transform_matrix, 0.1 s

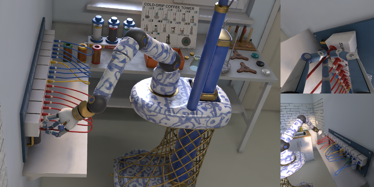R 611 378 190, 75 -11 -65, 33 -79 51, 8, tips 0 -10 146, 12 9 141, -11 -1 147. Base. Camera 509 1518 1253, -17 -79 -59, -98 11 14
matrix: 0.572 0.332 0.751 0.611 0.599 -0.794 -0.106 0.378 0.561 0.510 -0.652 0.190; gripper: 0.008; thumb: 0.000 -0.010 0.146; index: 0.012 0.009 0.141; middle: -0.011 -0.001 0.147
base: 0.000 0.000 0.000

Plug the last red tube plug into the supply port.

matrix: 0.579 0.323 0.748 0.630 0.593 -0.797 -0.116 0.370 0.559 0.511 -0.653 0.186; thumb: 0.000 0.009 0.135; index: -0.005 -0.003 0.133; middle: 0.019 -0.011 0.128
